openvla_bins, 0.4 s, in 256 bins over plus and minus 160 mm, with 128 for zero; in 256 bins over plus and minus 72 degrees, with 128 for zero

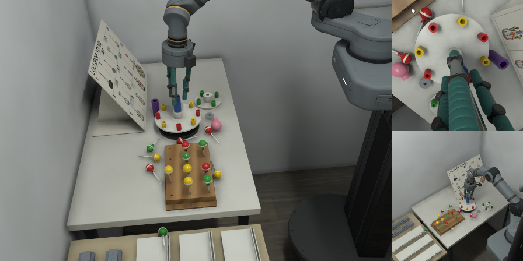R -67 -117 1373, -4 79 61, -97 12 -22, 40. Base. Camera 906, -4 -77 -63

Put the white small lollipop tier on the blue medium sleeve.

128 125 126 128 128 128 79 128 128 128
